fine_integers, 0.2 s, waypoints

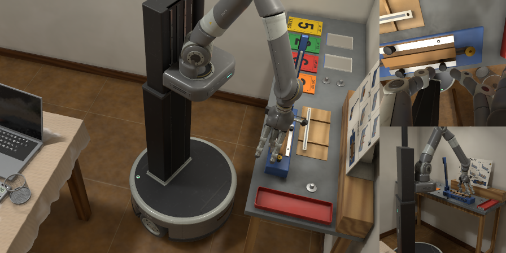R 475 -13 111, 0 0 -100, 19 -98 0, 30, tips 0 -28 176, 30 123 159, 0 25 178, -30 125 157. Base. Camera 921 -1196 1495, -40 54 -74, 79 61 2
47532,-1313,11103,31235,2991,-58,2962,0,-2758,17566,3034,12309,15851,0,2534,17810,-3034,12464,15683,0,0,0

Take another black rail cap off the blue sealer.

47633,-1340,10494,31221,2983,-23,2982,0,-2816,17564,3034,12540,15686,0,2511,17803,-3034,12470,15676,5,1,0
